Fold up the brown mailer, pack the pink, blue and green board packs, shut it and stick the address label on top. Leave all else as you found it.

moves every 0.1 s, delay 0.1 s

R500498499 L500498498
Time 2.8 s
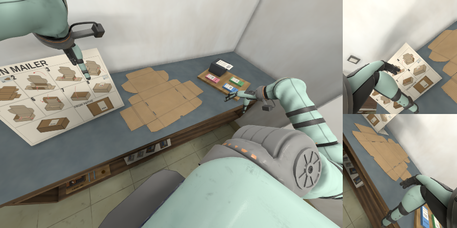C553 R592602343500600500434500575081t513490603i518589604m503590605e620575258 L435558333500600500566500425081t513510603i518411604m503411605e411521251

R500495499e505486499 L500494498
R500487498e511463496 L500486498e505485497
R500480497501500500500e514450496 L501479497501500500500e507476496
R501477497e512451498 L501476496e507477496
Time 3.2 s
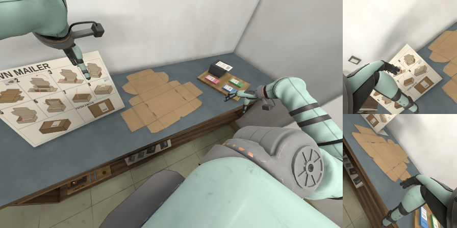C553 R590602345500600500434500575081t513490603i518589604m503590605e621571258 L434557334500600500566500425081t513510603i518411604m503411605e411521251

R500480498e509459502 L500480498e507482498
R499485500e507467503 L499487500e506485499
Re504479503 L498497501
L499500500500500500500
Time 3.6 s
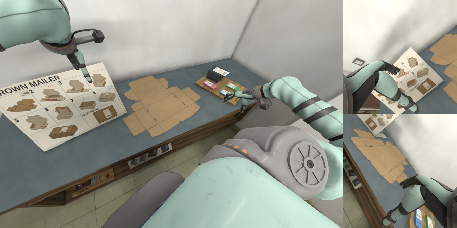C552 R587603348500600500434500575081t513490603i518589604m503590605e622561262 L431559337500600500566500425081t513510603i518411604m503411605e411521253

hold
R500497499500500500500
hold
B500499500
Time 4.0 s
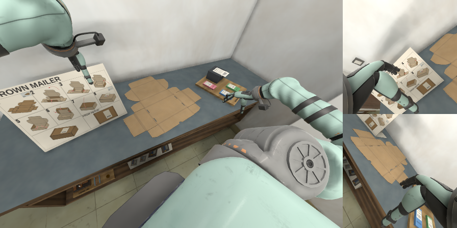C552 R587604348500600500434500575081t513490603i518589604m503590605e623558262 L431560337500600500566500425081t513510603i518411604m503411605e411521253

R500498498 B500493497
B499483492
B498472486
B497461482
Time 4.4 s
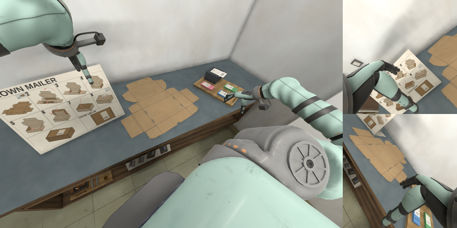C551 R588603349501600500434500575081t513490603i518589604m503590605e624558263 L432560337501600501566500425081t513510603i518411604m503411605e412521253

B497452478
B497446474
B496442472
B495439472
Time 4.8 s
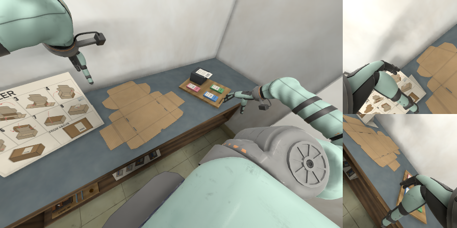C552 R588604348500600500434500575081t513490603i518589604m503590605e620558261 L431560337500600500566500425081t513510603i518411604m503411605e408521250

B495438471
B496441472
B497445474
B497452477
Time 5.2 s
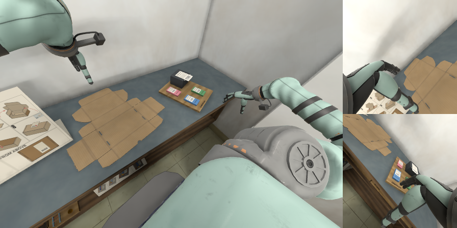C552 R587604348500600500434500575081t513490603i518589604m503590605e619558260 L431559337500600500566500425081t513510603i518411604m503411605e408521249

B497460481
B498470486
B499481492
B500492497
